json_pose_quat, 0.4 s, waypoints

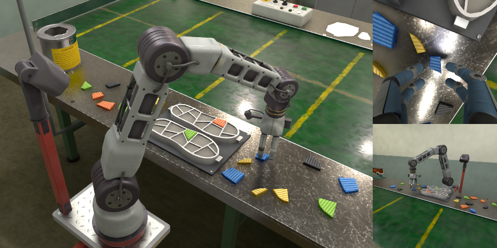R 733 -282 45, 0 1 -100, 94 35 0, 44, tips 18 -30 147, 18 30 147, -18 30 146, -18 -30 146. Camera -169 -614 879, 63 46 -62, 60 -80 2
{"arm": {"position": [0.733, -0.282, 0.045], "rotation": [0.001, -0.569, -0.822, -0.003], "gripper": 0.044, "thumb": [0.018, -0.030, 0.147], "index": [0.018, 0.030, 0.147], "middle": [-0.018, 0.030, 0.146], "ring": [-0.018, -0.030, 0.146]}}

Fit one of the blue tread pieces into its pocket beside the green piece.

{"arm": {"position": [0.735, -0.288, 0.029], "rotation": [0.003, -0.597, -0.802, -0.001], "gripper": 0.045, "thumb": [0.018, -0.031, 0.147], "index": [0.018, 0.031, 0.147], "middle": [-0.018, 0.030, 0.147], "ring": [-0.018, -0.030, 0.147]}}
